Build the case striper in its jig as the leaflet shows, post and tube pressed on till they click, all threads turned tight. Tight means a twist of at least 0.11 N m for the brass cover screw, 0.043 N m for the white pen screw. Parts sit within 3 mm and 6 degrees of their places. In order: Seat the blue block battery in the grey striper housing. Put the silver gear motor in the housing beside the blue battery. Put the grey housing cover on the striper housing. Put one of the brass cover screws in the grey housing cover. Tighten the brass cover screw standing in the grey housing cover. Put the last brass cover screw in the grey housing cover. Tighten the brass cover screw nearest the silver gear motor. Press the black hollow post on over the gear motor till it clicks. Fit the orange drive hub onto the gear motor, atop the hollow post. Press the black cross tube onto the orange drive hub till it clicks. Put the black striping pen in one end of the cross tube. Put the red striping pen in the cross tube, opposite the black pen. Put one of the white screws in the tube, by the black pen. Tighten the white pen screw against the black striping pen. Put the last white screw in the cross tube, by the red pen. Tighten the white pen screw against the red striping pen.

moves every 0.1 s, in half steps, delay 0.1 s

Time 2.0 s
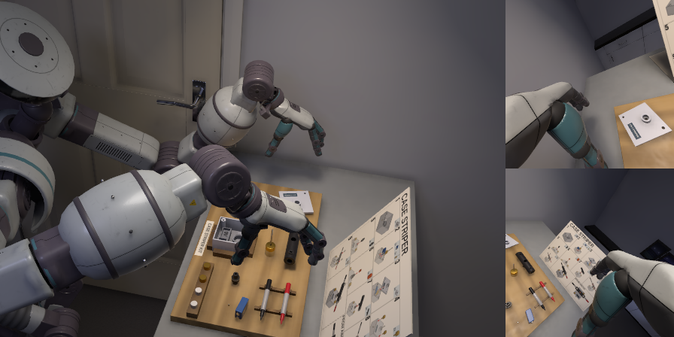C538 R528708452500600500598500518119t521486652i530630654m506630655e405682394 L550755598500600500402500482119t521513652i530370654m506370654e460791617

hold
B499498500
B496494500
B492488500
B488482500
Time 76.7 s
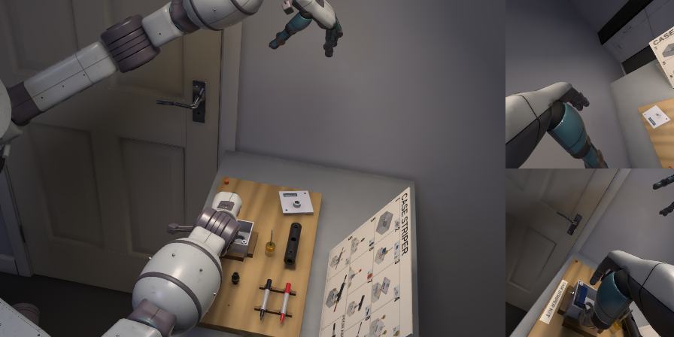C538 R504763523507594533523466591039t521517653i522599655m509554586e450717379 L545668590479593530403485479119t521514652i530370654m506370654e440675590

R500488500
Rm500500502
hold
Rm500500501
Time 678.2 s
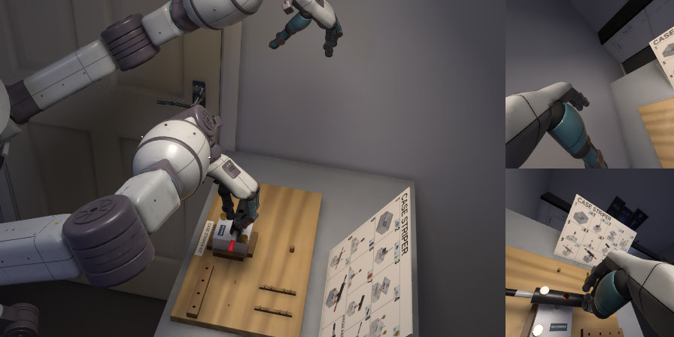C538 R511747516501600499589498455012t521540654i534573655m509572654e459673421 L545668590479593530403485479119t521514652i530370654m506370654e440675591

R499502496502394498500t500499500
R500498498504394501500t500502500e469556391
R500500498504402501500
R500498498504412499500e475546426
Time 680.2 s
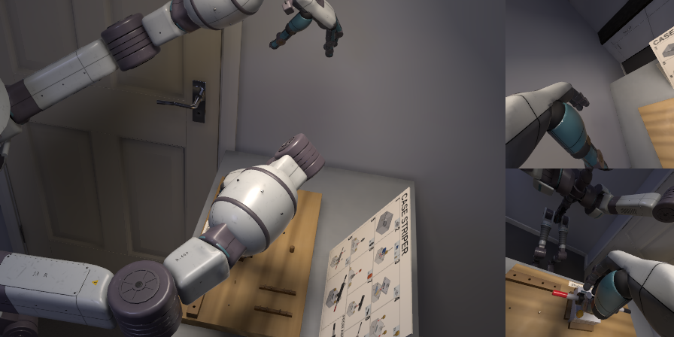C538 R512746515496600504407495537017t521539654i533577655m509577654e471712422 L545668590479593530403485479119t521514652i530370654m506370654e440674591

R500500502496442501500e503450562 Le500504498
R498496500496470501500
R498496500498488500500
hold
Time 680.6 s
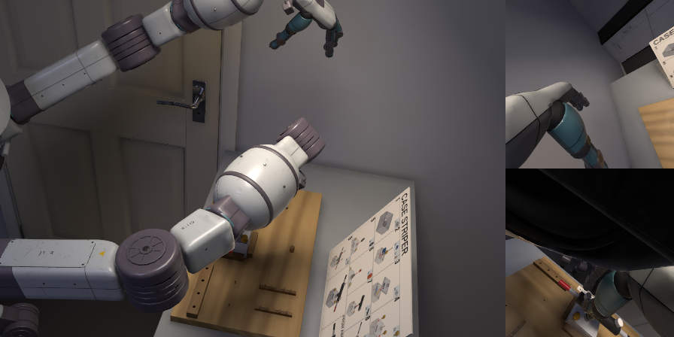C538 R512746516495600502400495502017t521539654i533577655m509577654e473706435 L545668590479593530403485479119t521514652i530370654m506370654e440675591

hold
R500502502t500504500i500496500m500498501e500492502
R500504502t500506500i500494500m500496501
Rt500506500i500494500m500495500
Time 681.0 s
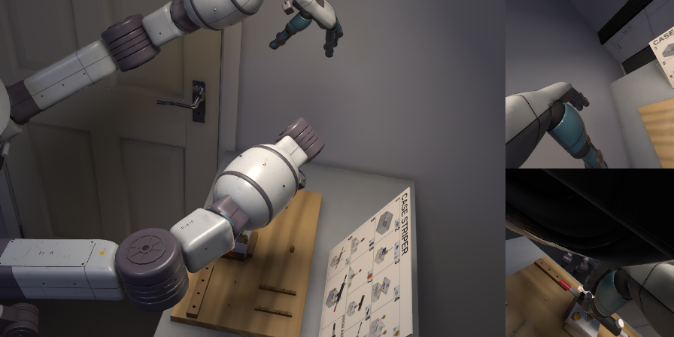C538 R512747516495600502400495502014t521541654i533575655m509576655e473705436 L545668590479593530403485479119t521514652i530370654m506370654e440675591

R500504498t500506499i500493499m500494499
Rt500501499i500499499m500494499
R500502500500504500500t500502499i500498499m500500499
R500502500500522500500t501506498i500497499m500499499
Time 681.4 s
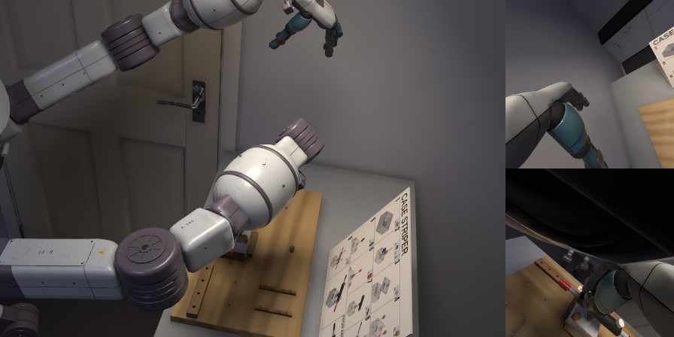C538 R512747516496600502400496502007t521543653i534570655m509571655e473705436 L545668590479593530403485479119t521514652i530370654m506370654e440675591

R500504498500544500500t501509498i499495499m500498499
R501504496500572500500t501509498m500497499e487500426
R500502498500594502500m500496499
R500502498502606502500t502509497i499495498m500496498e466494384
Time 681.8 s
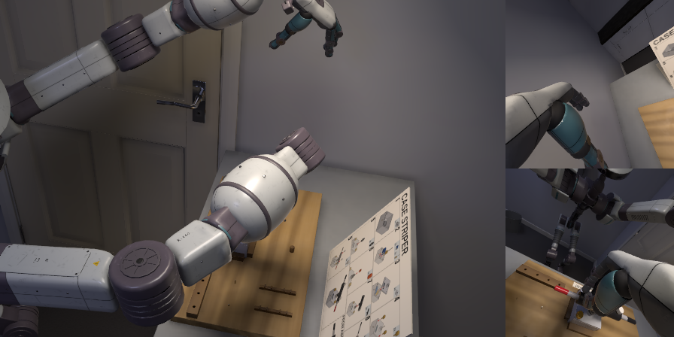C538 R512747515497600502408496538005t521545653i534570655m509572654e472705428 L545668590479593530403485479119t521514652i530370654m506370654e440675591

R500502498502608500500i499494498
R498502498502608498500t502509497e449480379
R498504498504606499500e443470388
R498502500504600499500
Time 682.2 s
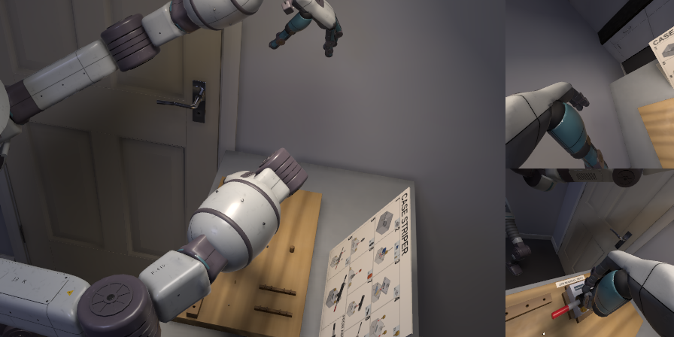C538 R512747515498600502459497591004t521546653i534569655m509571654e464703406 L545668590479593530403485479119t521514652i530370654m506370654e440675591

R498502500504592501500e448452430
R500502502504584501500
R500502502502576498500
R498502502500570498500e460428483
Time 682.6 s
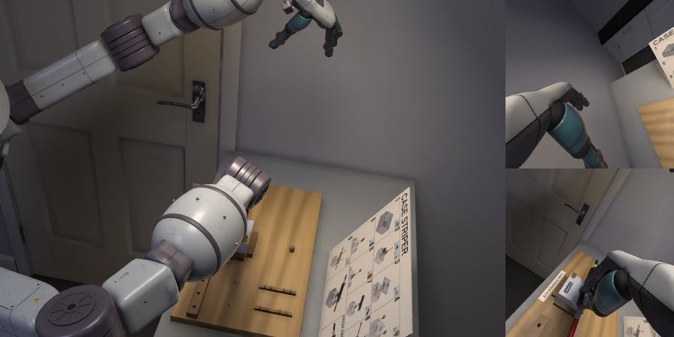C538 R511747515499600504522496598004t521545653i534569655m509571654e454692391 L545668590479593530403485479119t521514652i530370654m506370654e440675591

R498502502500568498500
R500502500500566498500
R500502500500564498500e486458512
R500502500500564500500e504496511
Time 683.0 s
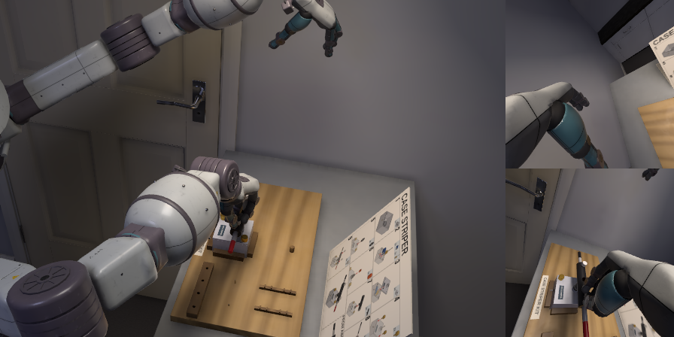C538 R511747515501600504564496577004t521545653i534569655m509571654e447678390 L545668590479593530403485479119t521514652i530370654m506370654e440675591

R502502502500570500500e524528514
R502502502498578500500e538540527
R502502502498586500500e551552544
R502502502498598500500e552528570
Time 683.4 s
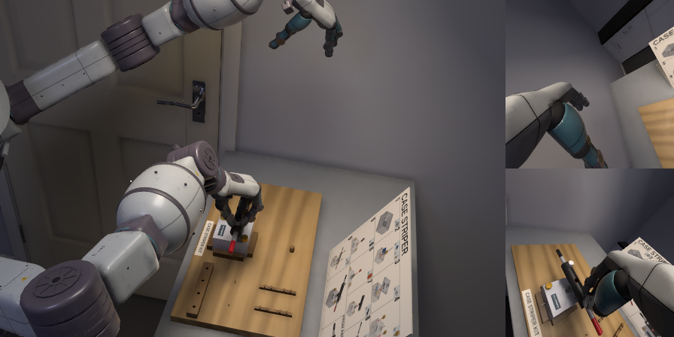C538 R511747515502600503593497536004t521545653i534569655m509571654e450681393 L545668590479593530403485479119t521514652i530370654m506370654e440675591

R502502502498606500500
R501502504498608500500e537464619
R502502502496608501500e532462624
R502500500495608503500e524458626
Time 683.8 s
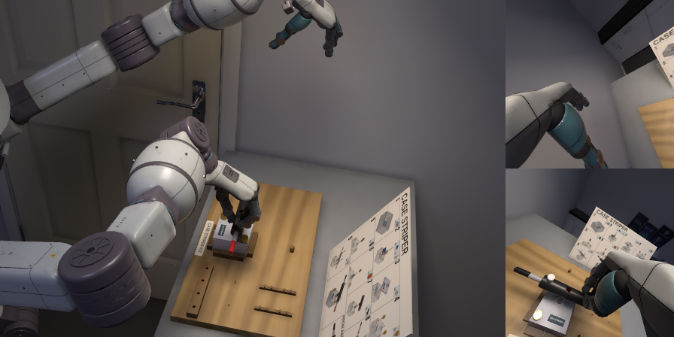C538 R511747516503600502593498464004t521545653i534569655m509571654e459682410 L545668590479593530403485479119t521514652i530370654m506370654e440675591

R502500502495598503500
R502500502496578501500e515488588
R500500500496552501500
R500500498498526502500
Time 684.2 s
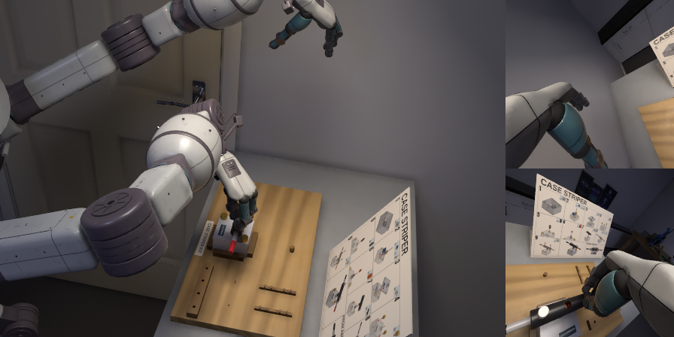C538 R511747516502600499555498416004t520545653i534569655m509571654e463677430 L545668590479593530403485479119t521514652i530370654m506370654e440675591

hold
R498500498
hold
R500500498500496502500t501506498i499498499m500498499
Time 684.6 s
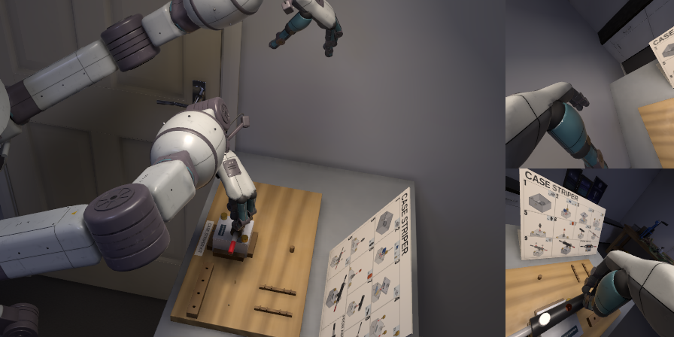C538 R511747516501600499549498413004t521545653i534569655m509571654e464677434 L545668590479593530403485479119t521514652i530370654m506370654e440675591

R502498498500492500500t500501500i500499500m500499500
R500498498500480498500t500499500i500501500m500501500
R500496498500464500500
R498496498500442502500t500500499i500501500m500502500e486494445
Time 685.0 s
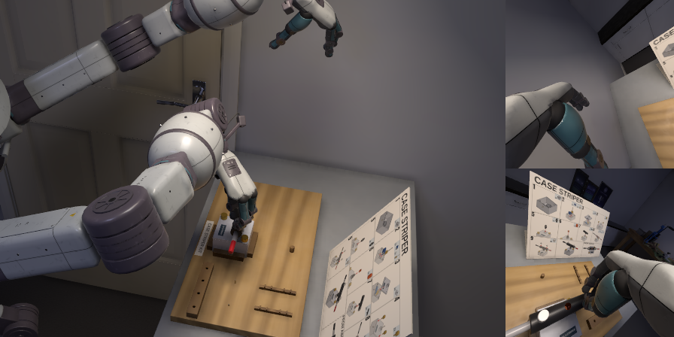C538 R511747516502600499557498418007t520543653i534570655m509571654e464677432 L545668590479593530403485479119t521514652i530370654m506370654e440675591

R498496498500418502500t500500499i500502500m500502500
R496498497502402500500t500498499i500505500m500505500e475512394
R497502495502394500500t500497500m500503500e480554374
R497502495502392498500
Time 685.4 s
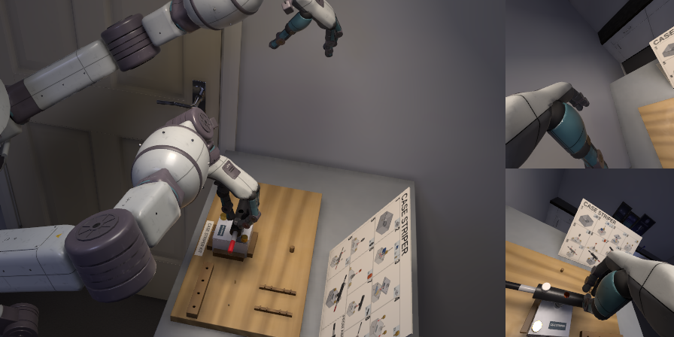C538 R511747516502600499593498463013t521540653i534573655m509575654e460677418 L545668590479593530403485479119t521514652i530370654m506370654e440675591

R499504496502392500500t500499500i500503500
R500498498504396501500m500501500
R500498498504404501500t501500500e471552415
R500498498504412499500
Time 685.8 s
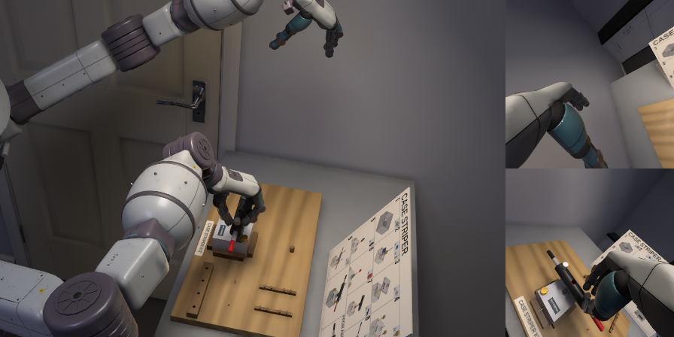C538 R511747515502600501594498535017t521539653i534577655m509576654e456690396 L545668590479593530403485479119t521514652i530370654m506370654e440675591

R502498500504418499500
R504500499504420501500e495544473
R504502499504422501500
R502500500504424501500
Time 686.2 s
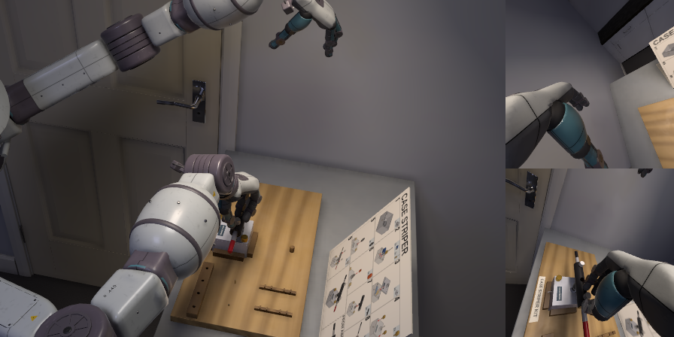C538 R511747515502600503560497580018t521539653i534577655m509577654e453699387 L545668590479593530403485479119t521514652i530370654m506370654e440675591

R502500500502424500500
R504500501502422502500e529542532
R504500501502416502500
R504500503502412500500
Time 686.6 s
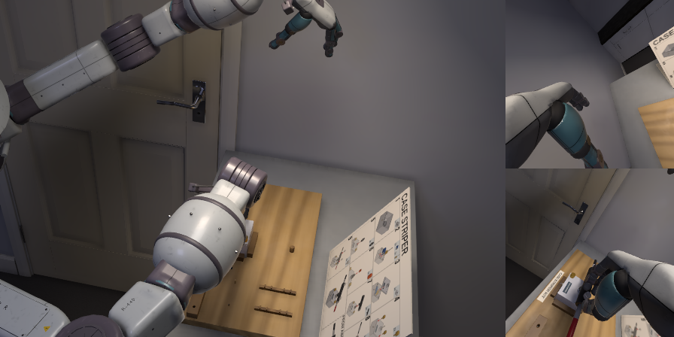C538 R512747515500600504510496599018t521539653i534577655m509577654e456708389 L545668590479593530403485479119t521514652i530370654m506370654e440675591

R502502502500404500500e548536582
R502500502500398502500
R501498504500394502500e550508617
R501498506500392500500e543486622
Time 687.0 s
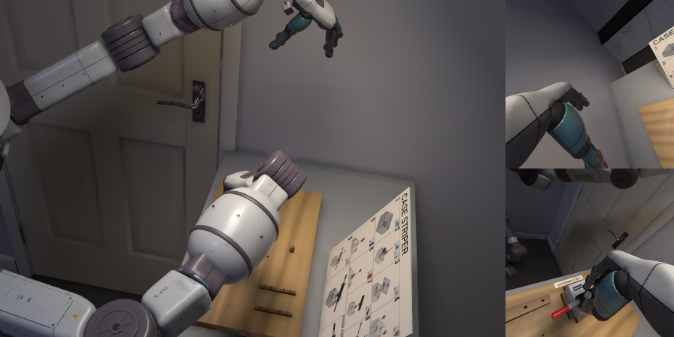C538 R512747515498600505445495584018t521539653i534577655m509577654e465716404 L545668590479593530403485479119t521514652i530370654m506370654e440675591

R499498506498392500500
R497500504496394499500e529486619
R499498504498412500500e519466597
R501498504498434500500e504438566
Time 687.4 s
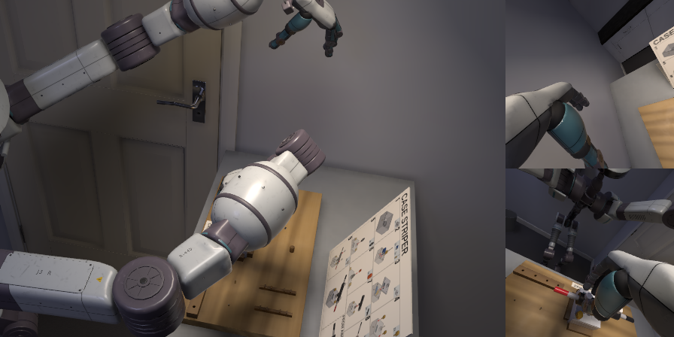C538 R512747515496600503403495525018t521539653i534577655m509577654e472714427 L545668590479593530403485479119t521514652i530370654m506370654e440675591

R500496502498462500500e497440538
R498498500
hold
hold
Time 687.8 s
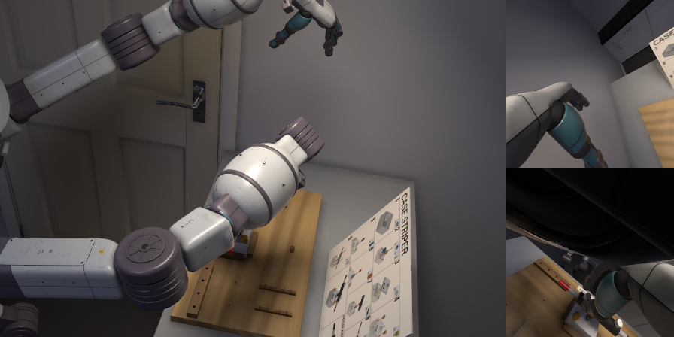C538 R512746516496600502400496502018t521539653i534577655m509577654e473704435 L545667590479593530403485479119t521514652i530370654m506370654e440674591

hold
hold
hold
R498498502
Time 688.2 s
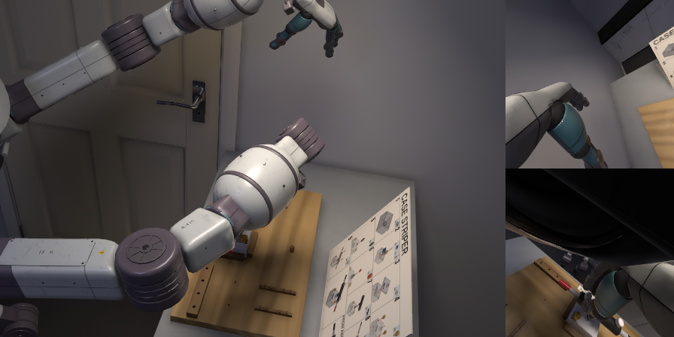C538 R512747516496600502400496502018t521539653i534577655m509577654e473705435 L545668590479593530403485479119t521514652i530370654m506370654e440675591

hold
hold
hold
R500502500t500502501i499497500m500498501
R500504502t500504501i499495500m500496501
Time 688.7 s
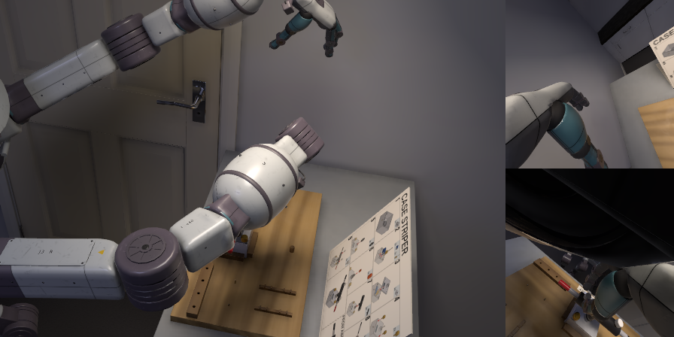C538 R512747516496600502400496503018t521539653i534577655m509577654e473705436 L545668590479593530403485479119t521514652i530370654m506370654e440675591

Rt500505500i500495500m500495500
R502504502t500506500i500495500m500494500
Rt500506500i500494500m500494500
R500502500500502500500t500500499i500499500m500495500
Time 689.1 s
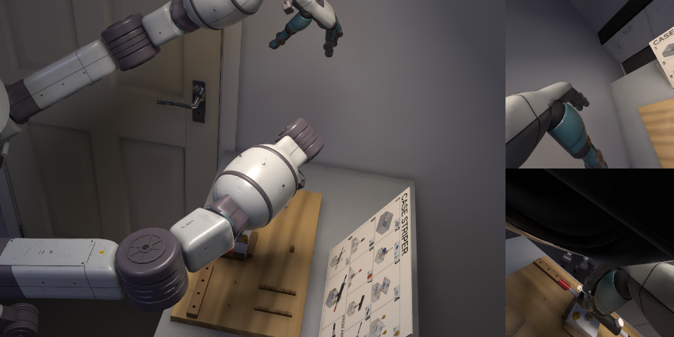C538 R512747516496600502400496503007t521543654i534572655m509571655e473705436 L545668590479593530403485479119t521514652i530370654m506370654e440675591

R500502500500520500500t500503499i499497499m500499499
R500504498500544500500t501508497i499495498m500498498e494502456
R501504496500572500500t501512497i499494498m500497498
R501502496502594500500t501513497i499493498m499495498e478498398
